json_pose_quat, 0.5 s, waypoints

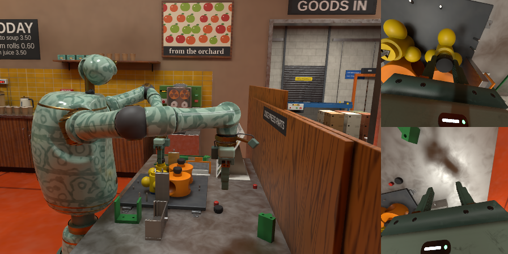R 520 -405 1100, 0 -1 -100, -25 -97 1, 54. L 357 163 1008, 0 0 -100, 34 94 -1, 37. Base. Camera 266 -1201 1418, 17 97 -17, 98 -17 2
{"right": {"position": [0.520, -0.405, 1.100], "rotation": [0.006, 0.992, -0.128, 0.000], "gripper": 0.054}, "left": {"position": [0.357, 0.163, 1.008], "rotation": [0.001, -0.171, -0.985, 0.002], "gripper": 0.037}, "base": [0.000, 0.000, 0.000]}

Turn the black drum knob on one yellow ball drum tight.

{"right": {"position": [0.521, -0.405, 1.100]}, "left": {"position": [0.360, 0.164, 1.010], "rotation": [0.001, -0.317, -0.948, -0.004], "gripper": 0.028}}
